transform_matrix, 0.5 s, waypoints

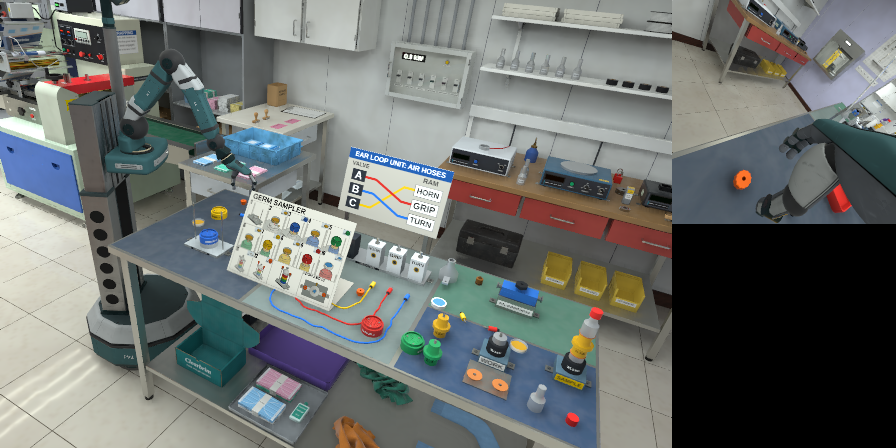R 529 -42 944, 0 0 -100, 99 -12 0, 67, tips 15 6 125, 24 88 125, 6 88 125. Base. Camera 814 -1930 1786, 7 88 -47, 100 -4 9
matrix: 0.117 0.993 0.002 0.529 0.993 -0.117 -0.003 -0.042 -0.003 0.003 -1.000 0.944; gripper: 0.067; thumb: 0.015 0.006 0.125; index: 0.024 0.088 0.125; middle: 0.006 0.088 0.125
base: 0.000 0.000 0.000

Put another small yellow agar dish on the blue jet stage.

matrix: 0.334 0.943 -0.001 0.642 0.943 -0.334 -0.008 -0.195 -0.008 0.002 -1.000 0.933; gripper: 0.079; thumb: 0.015 -0.001 0.125; index: 0.024 0.094 0.125; middle: 0.006 0.094 0.125
base: 0.000 0.000 -0.001
